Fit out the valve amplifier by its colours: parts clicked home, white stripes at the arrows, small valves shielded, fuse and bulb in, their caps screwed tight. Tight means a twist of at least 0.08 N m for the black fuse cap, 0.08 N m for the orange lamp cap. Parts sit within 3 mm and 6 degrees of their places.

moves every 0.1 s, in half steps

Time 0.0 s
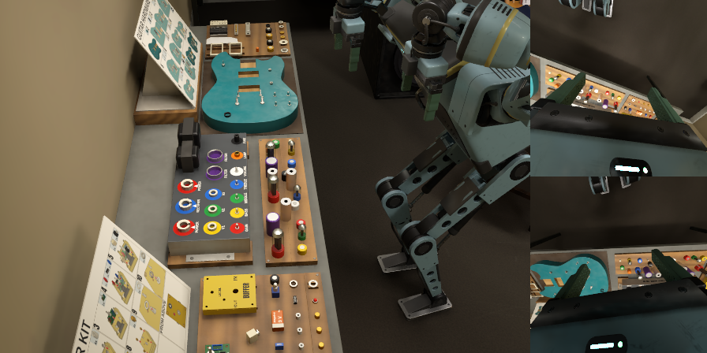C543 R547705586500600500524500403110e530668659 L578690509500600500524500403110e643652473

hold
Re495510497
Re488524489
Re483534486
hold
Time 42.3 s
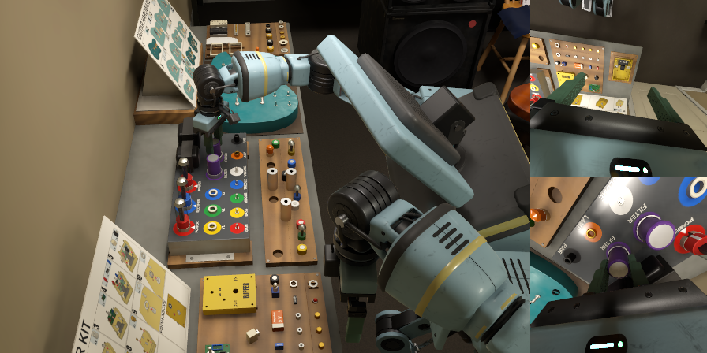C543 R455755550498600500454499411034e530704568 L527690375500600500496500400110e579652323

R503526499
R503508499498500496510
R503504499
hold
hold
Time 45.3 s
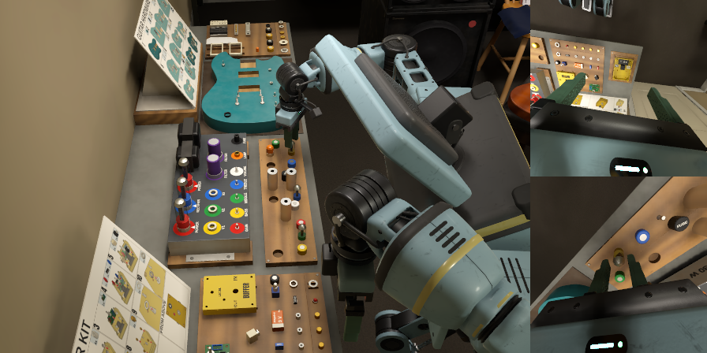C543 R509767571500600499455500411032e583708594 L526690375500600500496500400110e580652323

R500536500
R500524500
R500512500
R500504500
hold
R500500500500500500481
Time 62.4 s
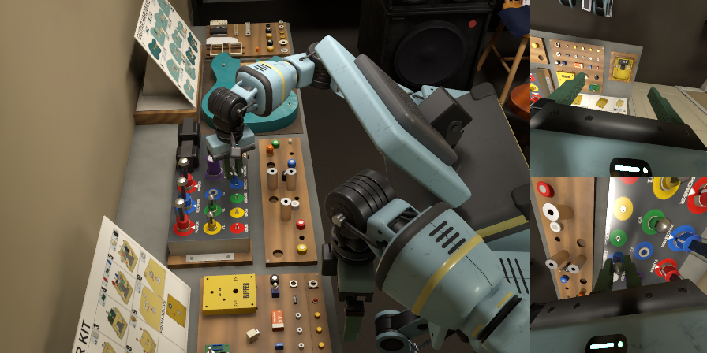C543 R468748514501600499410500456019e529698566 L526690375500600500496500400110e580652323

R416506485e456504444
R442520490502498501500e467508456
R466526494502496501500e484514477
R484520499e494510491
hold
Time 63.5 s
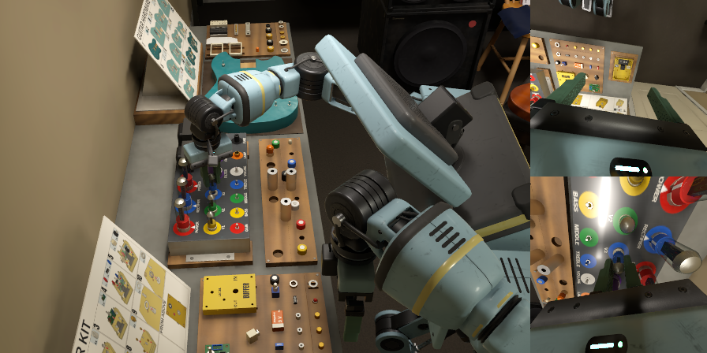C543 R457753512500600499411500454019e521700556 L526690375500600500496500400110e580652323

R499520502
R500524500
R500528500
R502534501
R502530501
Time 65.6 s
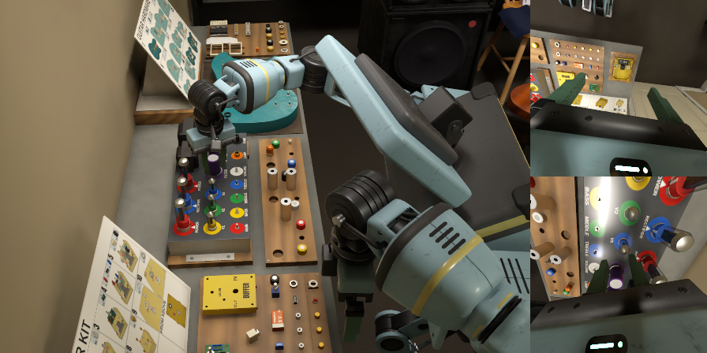C543 R460744518500600499411499455035e524697559 L526690375500600500496500400110e580652323

R544498575
R550508584500502500500
R555516587500504500500e568506567 Le502500501
R555520587
R553524586501502498500
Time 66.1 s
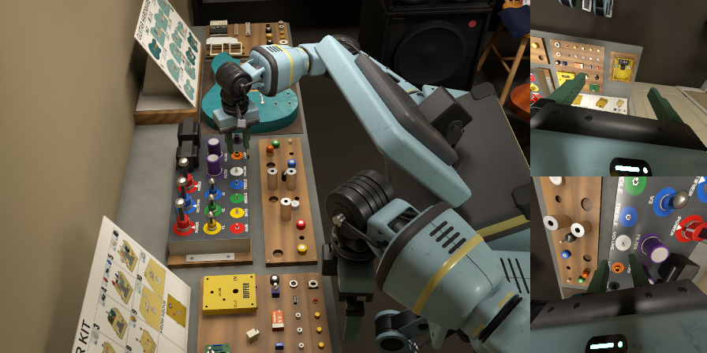C543 R474747541500600499410500457035e541699577 L526690375500600500496500400110e580652323

R552526585501504498500
R553530586
R553532586500502500500
R550532584500502500500
R550536584500502500500
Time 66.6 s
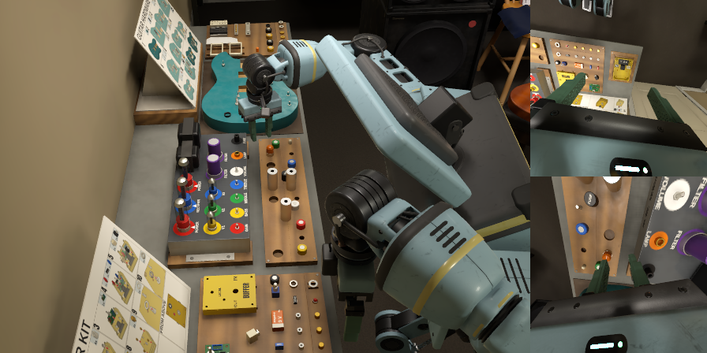C543 R488756565500600499409500459035e561705588 L526690375500600500496500400110e580652323

R549538578500502500500
R544540570501504498500
R531538552
R518532531500502500500
R510518514
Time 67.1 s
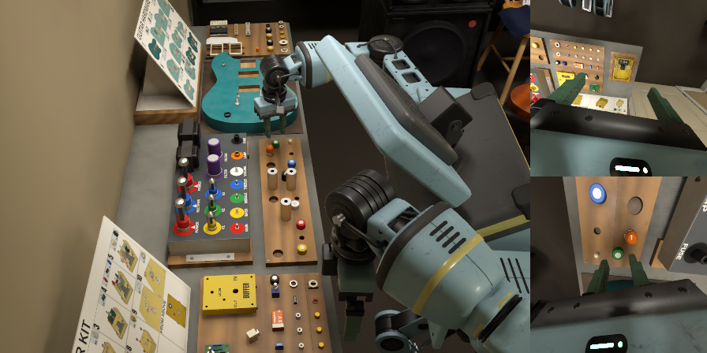C543 R497765579500600499408500461035e574708592 L526690375500600500496500400110e580652323

hold
hold
hold
hold
R500522500
R497544501
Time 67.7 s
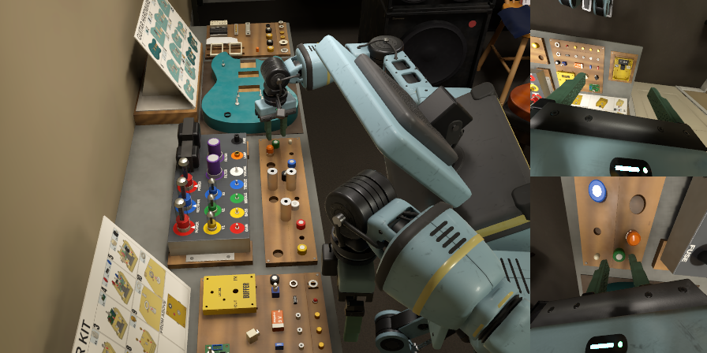C543 R497769579500600499408500461035e574708592 L526690375500600500496500400110e580652323

R497548501
R498538499
R500522500
hold
hold
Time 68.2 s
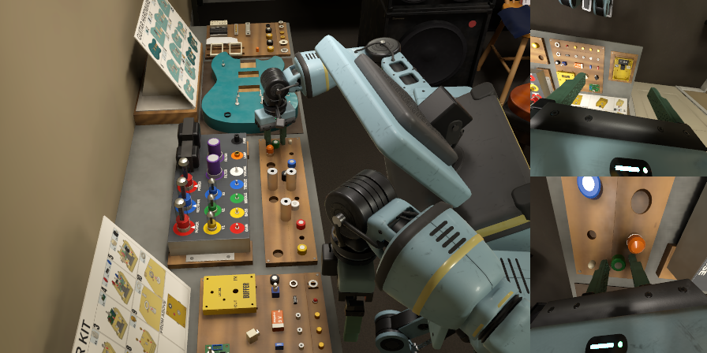C543 R497776579500600499408500461035e573710592 L526690375500600500496500400110e580652323

R500500500500500500477
hold
hold
hold
R501496498
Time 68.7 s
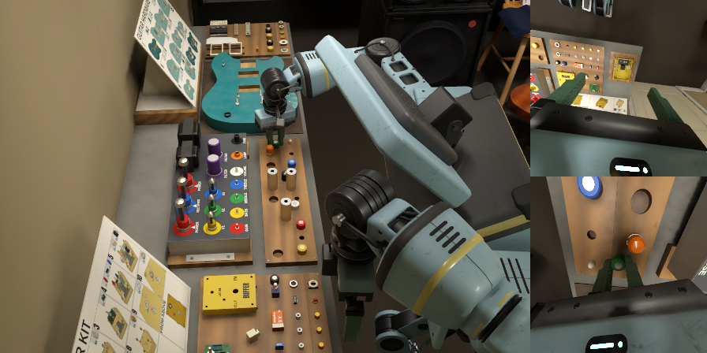C543 R497776579500600499408500461023e573710592 L526690375500600500496500400110e580652323

R501478498
R499456497
R494438487e496484499
R487430470500498500500e484480499
R478438442
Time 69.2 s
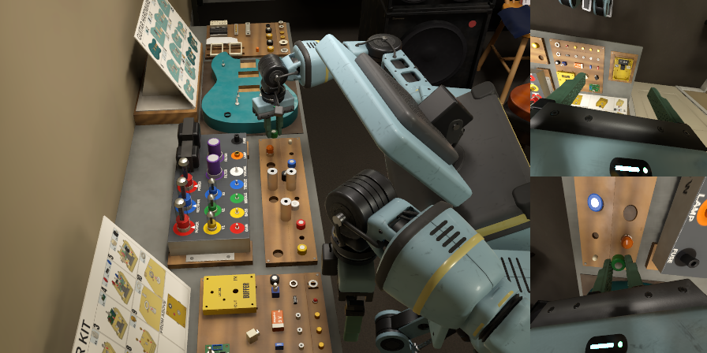C543 R495761575500600499408500460023e572707592 L526690375500600500496500400110e580651323

R471450421500498500500
R466460407500496500500
R466470403
R466478400500498500500e431482473
R466484400500498500500e433482467
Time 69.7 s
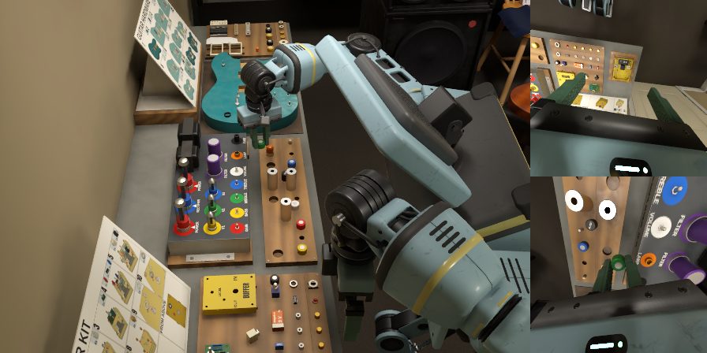C543 R486752548500600500409500458023e556703586 L526690375500600500496500400110e580652323

R466488400498496499500e431486463
R464492402e432490457
R464498402499498502500e431492452
R466502403499498502500e433494448
R467508406500496500500e439494447
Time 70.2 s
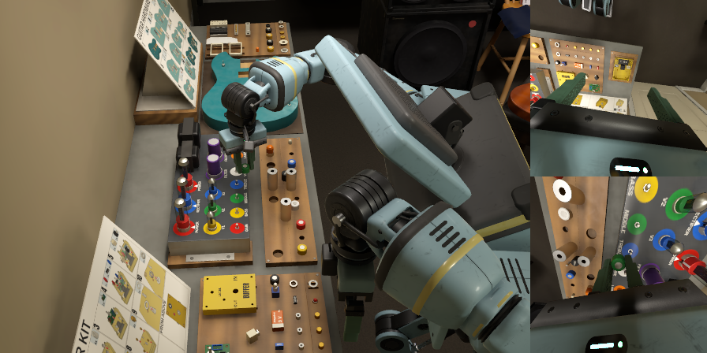C543 R477751521501600499410500456023e537700574 L526690375500600500496500400110e580652323

R471516413500496500500
R479522438
R487524462499498502500
R496516485
R499506497
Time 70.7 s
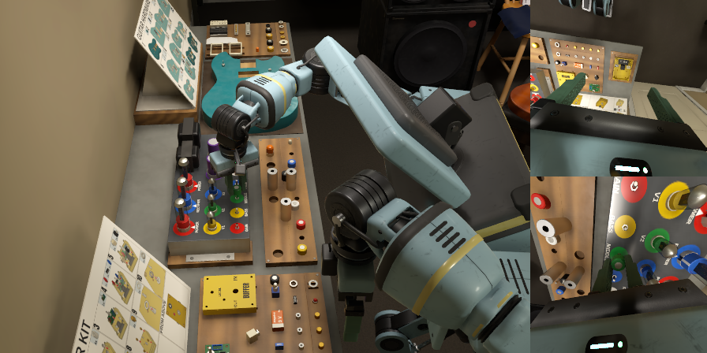C543 R473756509500600499411500454023e527701565 L526690375500600500496500400110e580652323

hold
hold
R499506502
R498512503
R499518502
R500522500
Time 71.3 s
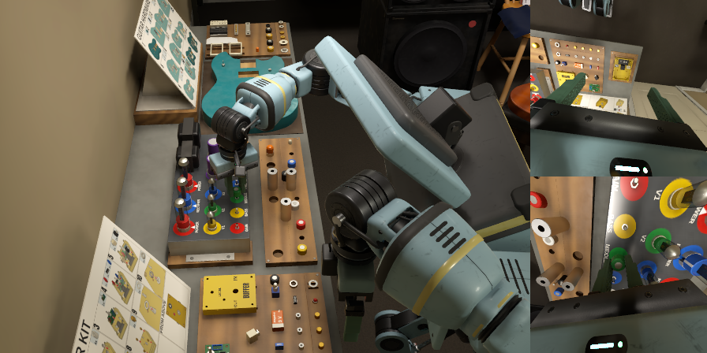C543 R472758509500600499411500454023e527703565 L526690375500600500496500400110e580652323

R500524500
R500522500
R502526501
R502534501
R500536500
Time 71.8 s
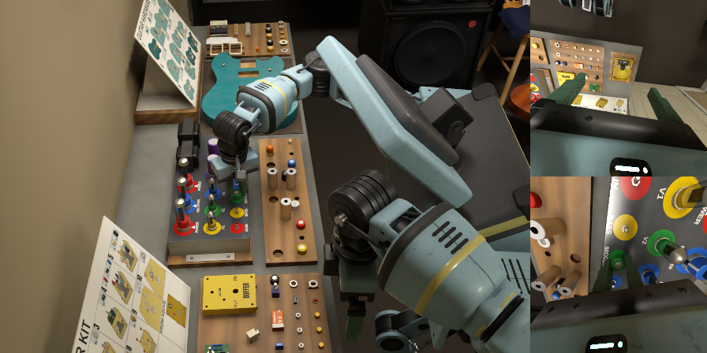C543 R472761509499600499411499454023e527704565 L527690375500600500496500400110e580652323

hold
hold
R501520503
R499506502501498498510
R500504500
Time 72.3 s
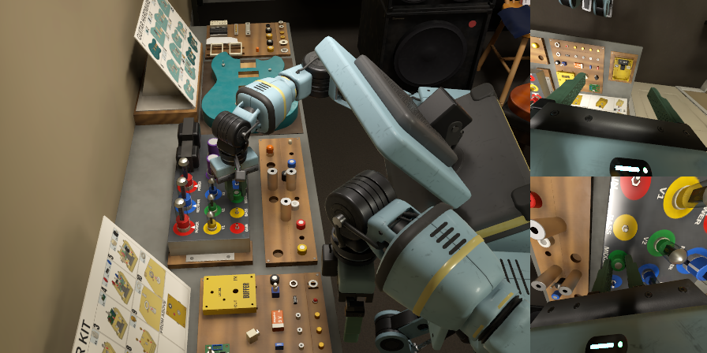C543 R472761509500600500411500454031e527704565 L526690375500600500496500400110e580652323

R500502500
hold
R500494500
R500478500
R503460499500496500500
